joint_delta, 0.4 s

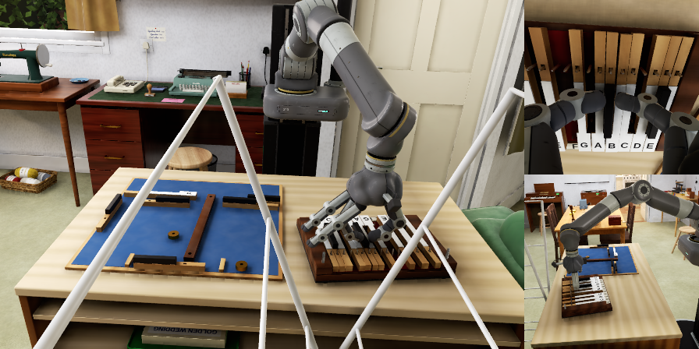R joints -1 60 22 62 -44 74 85, 752 144 56, 0 -3 -100, 15 -99 3, 10, tips 0 -19 158, 30 126 155, 0 14 161, -30 126 155. Torso joints 787. Base. Camera 1553 -67 570, -91 -3 -42, -4 100 3

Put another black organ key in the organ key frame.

R501497500503501501501504t500499500i500499501m500504500r500499501 B500500500
